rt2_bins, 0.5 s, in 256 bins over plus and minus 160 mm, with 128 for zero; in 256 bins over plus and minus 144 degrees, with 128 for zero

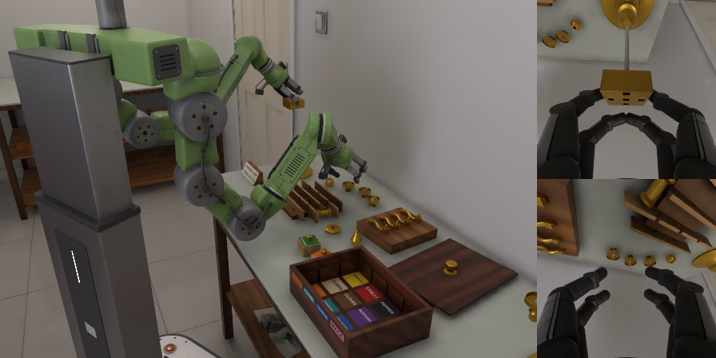R 543 -345 925, 67 -1 -74, 2 100 0, 52, tips 19 -34 147, 18 34 147, -18 34 146, -18 -34 146. L 718 -24 1075, 62 -31 -72, 45 89 1, 51, tips 19 33 147, 18 -34 147, -18 -6 140, -18 5 140. Base. Camera -603 -954 1495, 71 57 -42, 62 -79 -2

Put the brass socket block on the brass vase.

0 128 128 128 128 128 128 150 128 128 128 128 128 128 128 128 128 128 128 128 128 128 56 128 128 128 182 128 128 128 128 128 128 128 128 128 128 128 128 128 128 128
